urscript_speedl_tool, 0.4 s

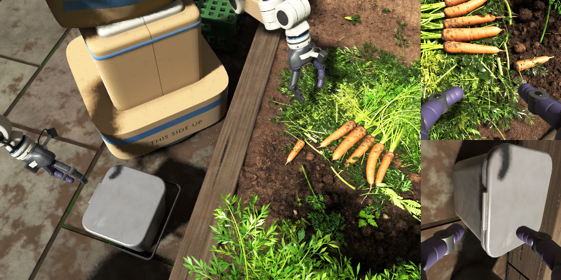R -377 866 356, 58 79 -21, 74 -62 -26, 58, tips 0 -38 146, 0 36 147. L 290 765 591, 36 85 -39, -78 4 -62, 60, tips 0 39 146, 0 -38 146. Camera 1128, 0 87 49, 100 0 0

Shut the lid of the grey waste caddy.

speedl(in_tool([0.001, 0.026, -0.074, 0.00, 0.00, 0.00]), a=5) # right
rq_move(135) # right
set_thumb([0.000, 0.000, 0.000]) # right
set_index([0.000, 0.000, 0.000]) # right
speedl(in_tool([0.000, 0.000, 0.000, 0.00, 0.00, 0.00]), a=5) # left
rq_move(133) # left
set_thumb([0.000, 0.000, 0.000]) # left
set_index([0.000, 0.000, 0.000]) # left
